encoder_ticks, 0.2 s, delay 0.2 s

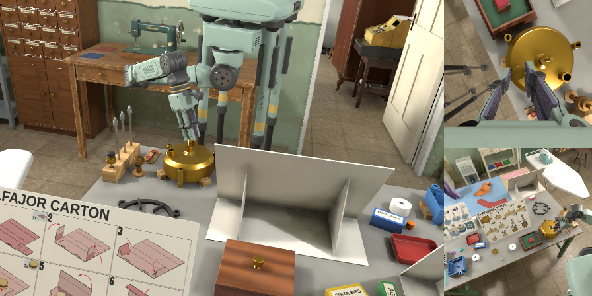R joints 77 80 -66 138 -73 92 -14, 547 20 913, 9 36 -93, 97 -23 0, 26. Torso joints 619. Base. Camera 1593 509 1485, -83 -30 -47, -38 92 7
2922,2959,1302,3618,1221,3098,1891,26,619,0,0,2048

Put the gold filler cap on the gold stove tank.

2923,2957,1298,3621,1216,3096,1891,36,619,0,0,2048
